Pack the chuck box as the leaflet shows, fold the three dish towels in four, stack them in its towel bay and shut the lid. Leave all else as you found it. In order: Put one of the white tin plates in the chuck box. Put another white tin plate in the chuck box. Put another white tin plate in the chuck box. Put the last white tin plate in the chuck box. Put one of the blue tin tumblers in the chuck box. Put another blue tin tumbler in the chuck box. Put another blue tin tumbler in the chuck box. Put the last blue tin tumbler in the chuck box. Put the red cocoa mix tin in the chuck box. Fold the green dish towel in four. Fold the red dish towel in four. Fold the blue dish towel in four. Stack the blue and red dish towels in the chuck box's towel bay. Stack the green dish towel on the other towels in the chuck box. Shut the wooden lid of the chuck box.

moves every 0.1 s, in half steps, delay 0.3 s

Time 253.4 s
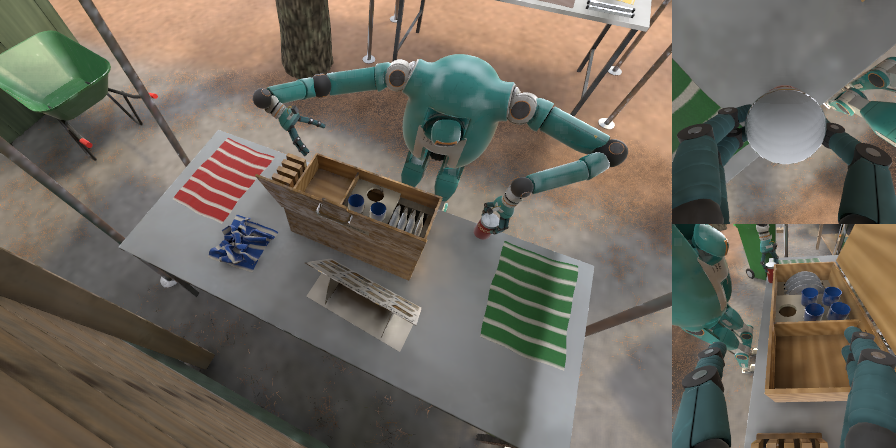C560 R470754489577552464458500409126t500425646i512574647m488574647e476750558 L648815427487599495466500594061t500541645i512462646m488464646e725736448

L488412499
L490412499
L490412499
L488414499
L488412497
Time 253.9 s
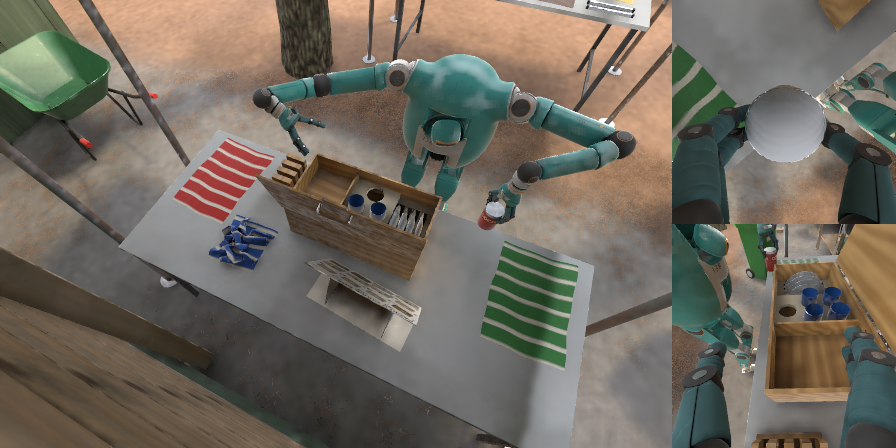C560 R470754489577552464458500409126t500425646i512574647m488574647e476750558 L645793427487599495465500594061t500541645i512462646m488464646e725726448

L486414499
L468426503500496500500
L449444508500490500500e448506448
L431468514500486500500
L419488519500482500500
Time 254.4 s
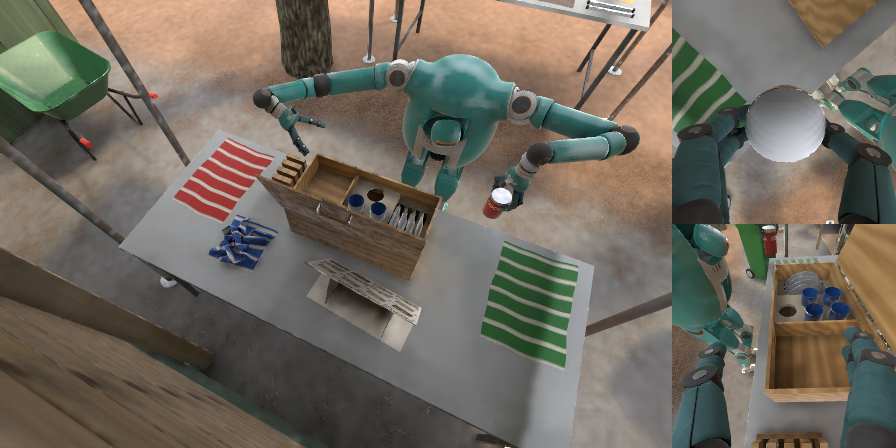C560 R470754489577552464458500409126t500425646i512574647m488574647e476750558 L642769426487599495466500594061t500541645i512462646m488464646e722720446

L413500519502480500500
L413500519502480502500
L413500521500482502500
L413500521500482502500
L413500521500482500500
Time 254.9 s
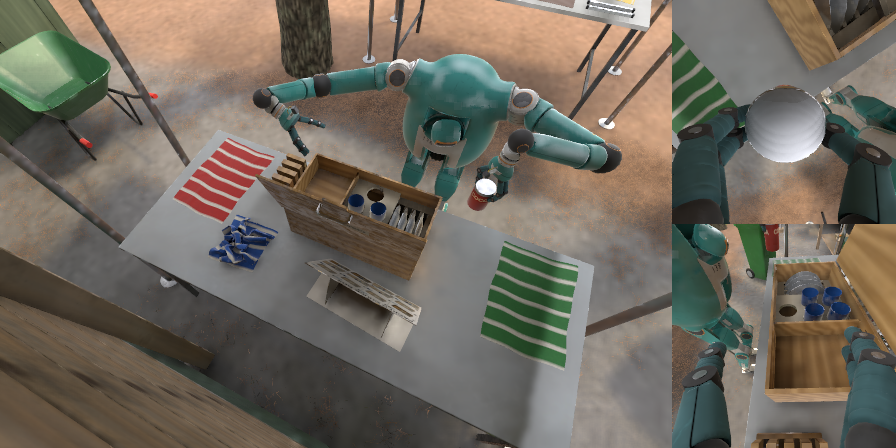C560 R470755489577552464458500409126t500425646i512574647m488574647e476750558 L624762430489599493453501588061t500541645i512462646m488464646e702724430

L413500519500482500500
L413500519500482502500e407490488
L413500521500480502500e413470495
L415500521500480502500e414468501
L415500519500482500500e412482505
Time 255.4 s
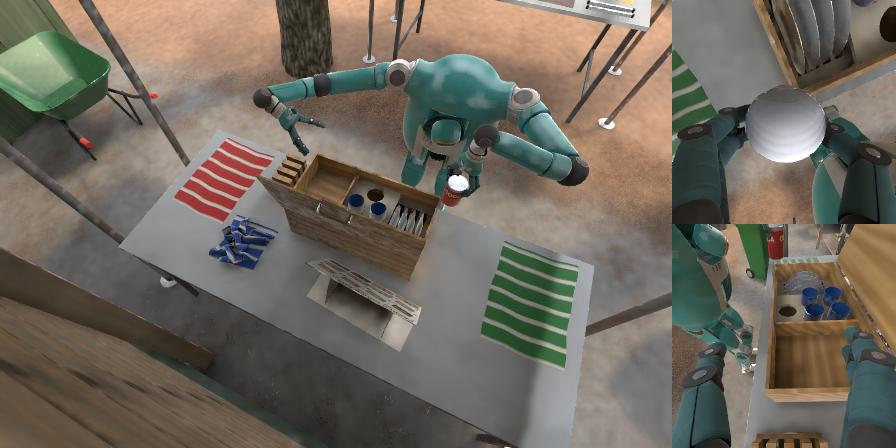C560 R470754489577552464458500409126t500425646i512574647m488574647e476750558 L600762435490599491439501579061t500541645i512462646m488464646e675726420

L413500519500482500500e410492509
L413500519500482502500e413492515
L415500521500482502500
L416498523500482502500
L416500525500484502500
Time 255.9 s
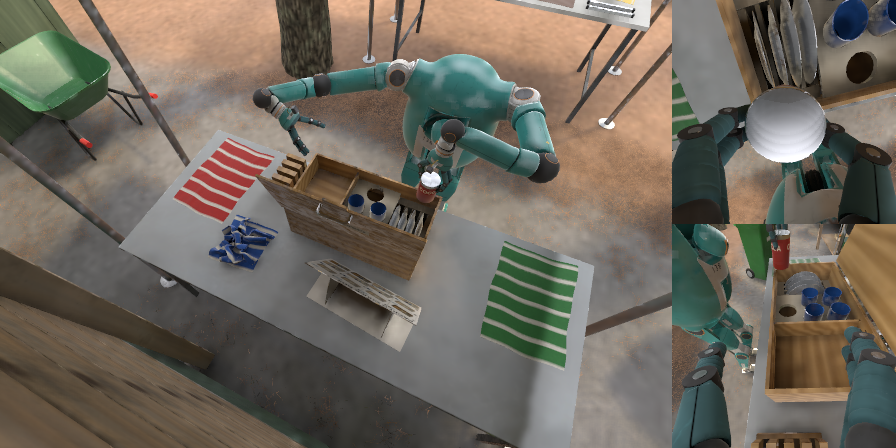C560 R470754489577552464458500409126t500425646i512574647m488574647e476750558 L577762440492599489425501566061t500541645i512462646m488464646e650720421

L416502529500484500500
L418502531500486500500
L418502531500486502500
L420504531500486502500
L426508530500488500500
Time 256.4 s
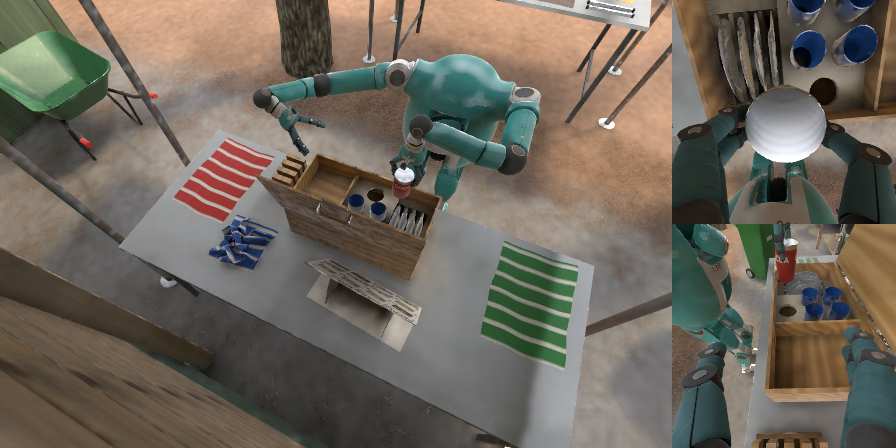C560 R470754489577552464458500409126t500425646i512574647m488574647e476750558 L554763447494599488415501553061t500541645i512462646m488464646e627718429

L444522523500492500500
L465538513498494502500
L484544505
L496542502
L500542500
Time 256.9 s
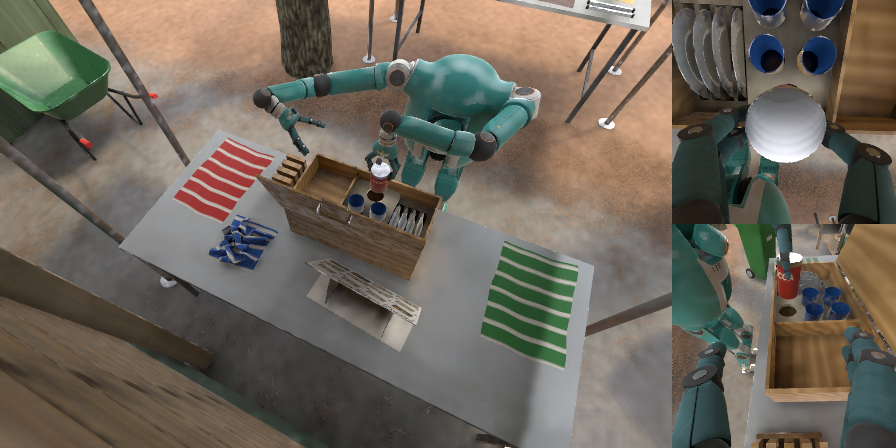C560 R470754489577552464458500409126t500425646i512574647m488574647e476750558 L534766455495599488410501543061t500541645i512462646m488464646e608718442

L502540502
L500524502
hold
hold
hold
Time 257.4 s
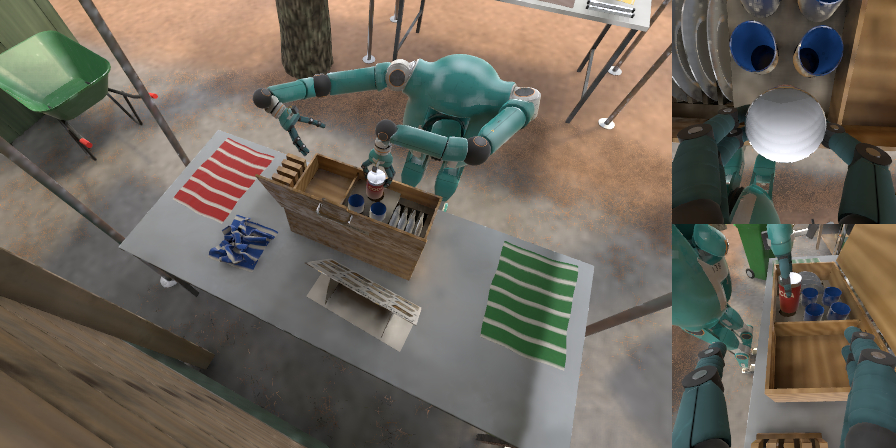C560 R470755489577552464458500409126t500425646i512574647m488574647e476750558 L532778455495599487409501542061t500541645i512462646m488464646e607725442

L502502502
L504506504
L506508503
L506506503498500502500
L504506504
L504506504
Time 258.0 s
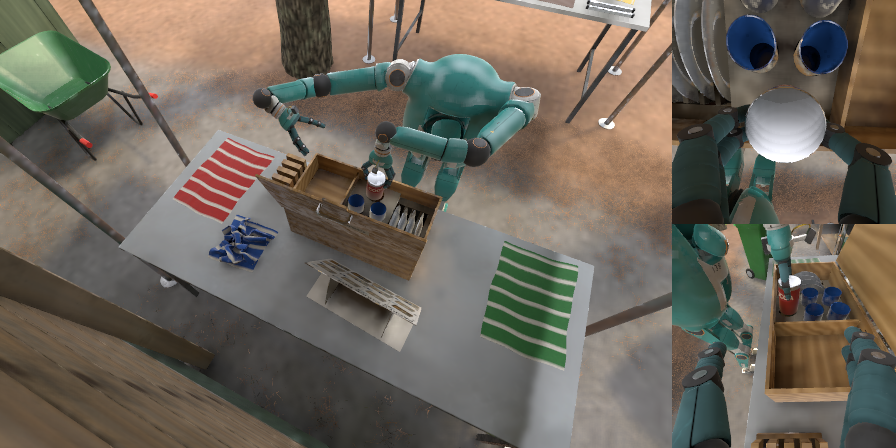C560 R470755489577552464458500409126t500425646i512574647m488574647e476750558 L532780455494599487409501542061t500541645i512462646m488464646e607726442

hold
hold
L500498500
hold
hold
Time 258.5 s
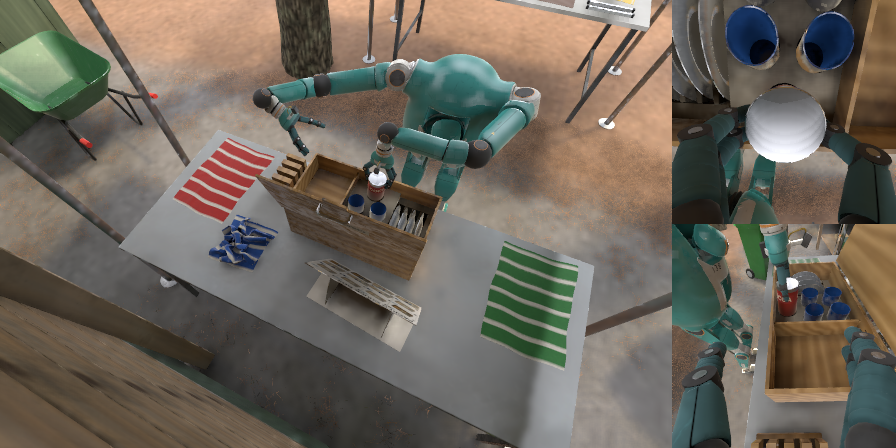C560 R470754489577552464458500409126t500425646i512574647m488574647e476750558 L533782456494599486409500542061t500541645i512462646m488464646e608727441

L500500500
hold
L502504500
L502508500
L500510500
L500508500
L500508500
L500508500
hold
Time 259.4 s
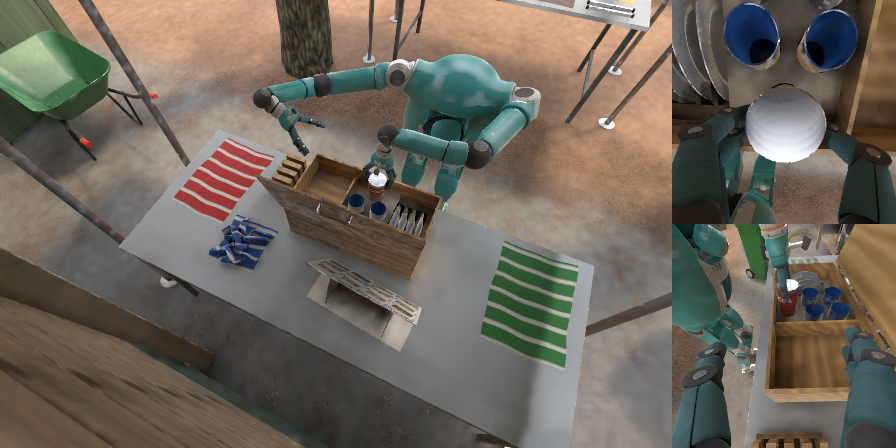C560 R470754489577552464458500409126t500425646i512574647m488574647e476750558 L533783456494599486409500542061t500541645i512462646m488464646e608727440

hold
hold
L500506500
L500514500
L500518502
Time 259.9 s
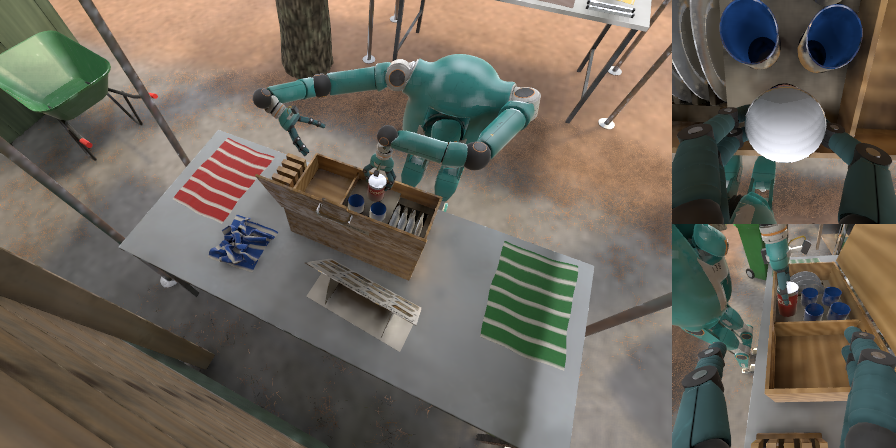C560 R470754489577552464458500409126t500425646i512574647m488574647e476750558 L533785456494599486409500542061t500541645i512462646m488464646e608728440

L500516502
L502516500
L502516500
L500516500
L500516500
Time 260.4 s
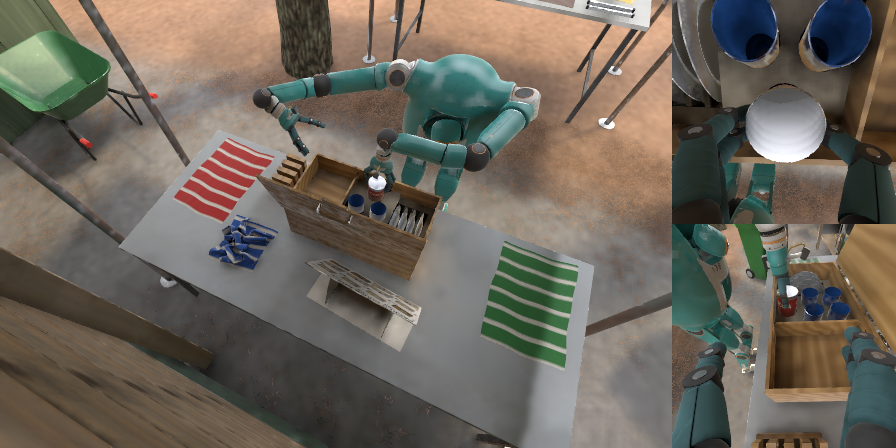C560 R470754489577552464458500409126t500425646i512574647m488574647e476750558 L533789456494599486409500542061t500541645i512462646m488464646e608730440

L500516500
L500516502
L500516502
L500516500
L500510500
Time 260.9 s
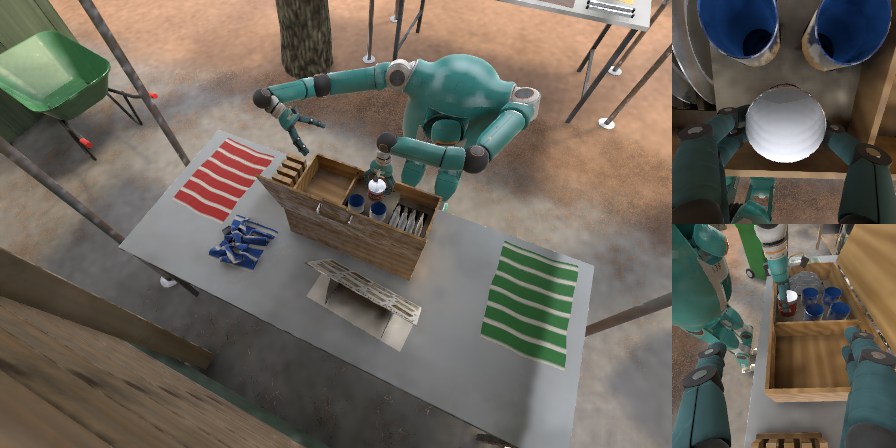C560 R470754489577552464458500409126t500425646i512574647m488574647e476750558 L533794456494599486409500542061t500541645i512462646m488464646e608733440

hold
hold
L500502498t500481497i500516498m500515497
Lt500493500i500505500m500505500
Lt500501500i500499500m500499500
Lt500502500i500498500m500498500
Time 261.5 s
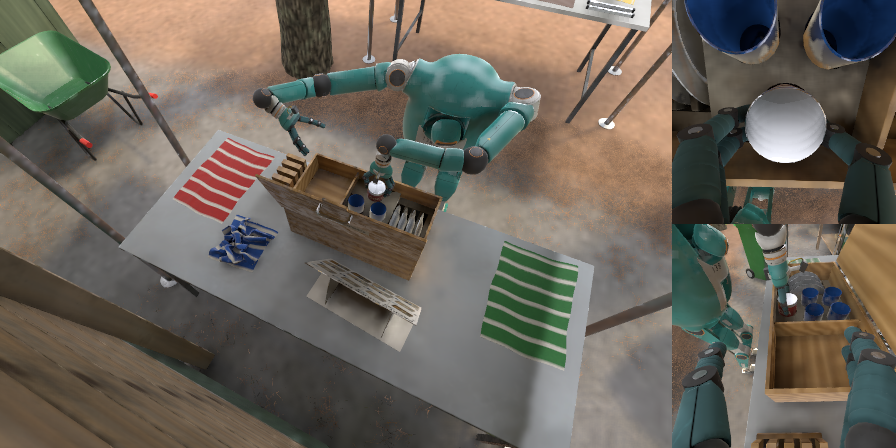C560 R470755489577552464458500409126t500425646i512574647m488574647e476750558 L533796456494599486409500542061t500541645i512462646m488464646e608735441

Lt500503500i500496500m500496500
Lt500503500i500496500m500496500
Lt500509500i500490500m500487500
Lm500489500
Lt500504500
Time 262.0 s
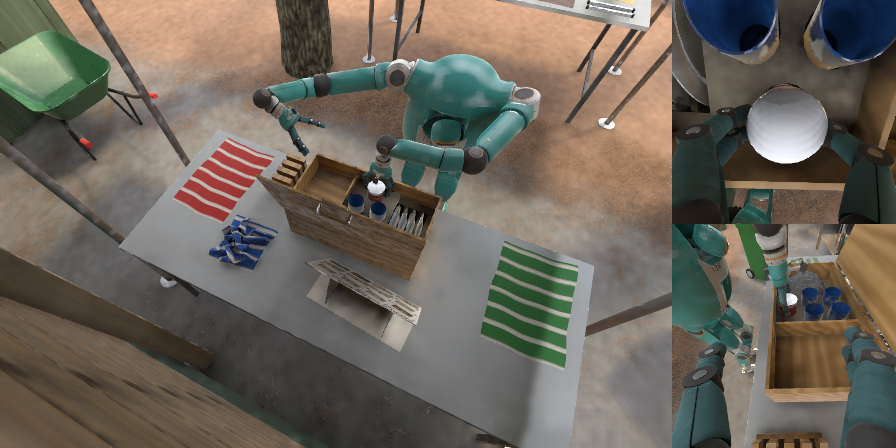C560 R470755489577552464458500409126t500425646i512574647m488574647e476750558 L533797456494599486409500542067t500545645i512459647m488462646e608735441

hold
hold
hold
L500474502
L500448502
L500436502
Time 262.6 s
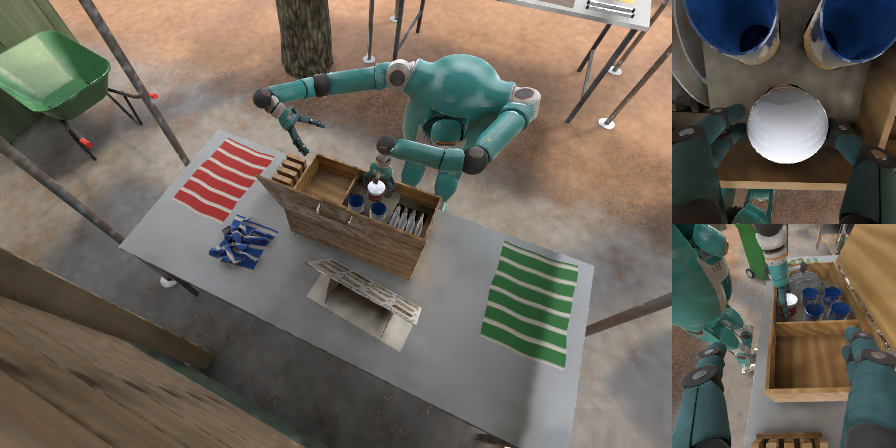C560 R470754489577552464458500409126t500425646i512574647m488574647e476750558 L533797456494599486409500542084t500552645i512450647m488450646e608735441

L502438504
L502438504
L500442502
L500464500
hold
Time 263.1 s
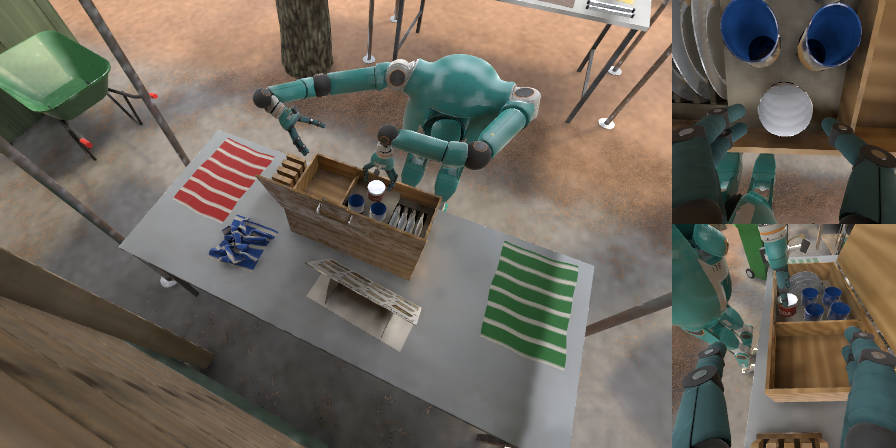C560 R470754489577552464458500409126t500425646i512574647m488574647e476750558 L534783457493599486409500542084t500551645i512450647m488450646e608728440

hold
hold
R527500482505500512500t500504500i500496500m500495500e499484514 L523494490502486500500t500494500i500504500m500505500
R553502464510502521500t500512500i500488500m500488500e496464524 L546486478504472502500t500486500i500512500m500512500
R565502457512502525500t500511499e496456520 L558482471504466502500i500512500m500512500
R565504457514502525500t500509499i500490499m500490499 L560484473506464502500t500492500i500512500m500512500
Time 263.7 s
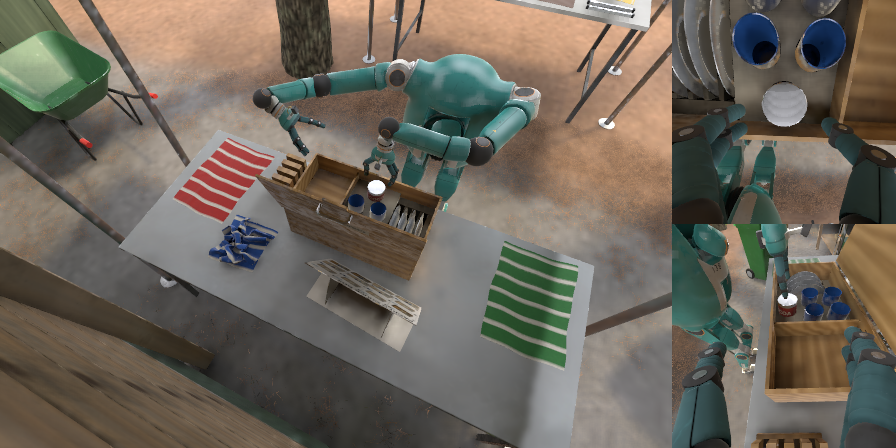C560 R470755489577552464458500409126t500425646i512574647m488574647e476750558 L534776457494599486409500542084t500551645i512450647m488450646e608723441

R563504457514502525500t500506499i500490499m500490499 L556482473506466502500t500495500i500511500m500511500
R563502457512502525500t500506500i500489500m500489500 L554482472506466500500t500496500i500505500m500505500
R563502457512502525500t500506500i500488500m500488500 L556484473506466500500t500495500i500505500m500505500e550502474
R565504457512502525500t500507500i500488500m500488500 L556484473504466502500t500495500i500503500e552504476
R565504457512502525500t500507500i500489500m500488500 L556484473504466502500t500498500i500502500
